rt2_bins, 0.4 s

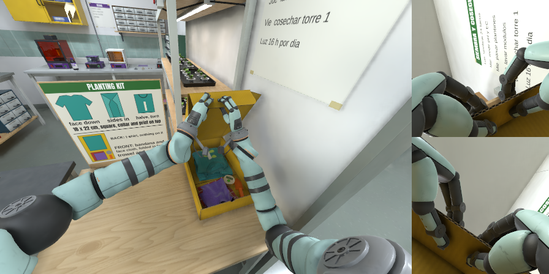R 533 -313 1211, 93 16 32, -33 6 94, 0, tips 14 40 104, 18 50 103, 4 50 104. L 537 -271 1212, 65 -76 -1, 14 13 -98, 5, tips 13 -34 105, 17 -51 106, 3 -53 105. Base. Head -27 30. Camera 131 -43 1403, 71 -39 -58, -45 -89 5

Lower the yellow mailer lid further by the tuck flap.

0 128 128 128 128 128 128 255 128 128 128 128 128 128 128 128 128 128 128 128 128 128 128 255 131 106 114 127 146 120 129 137 124 128 128 128 128 128
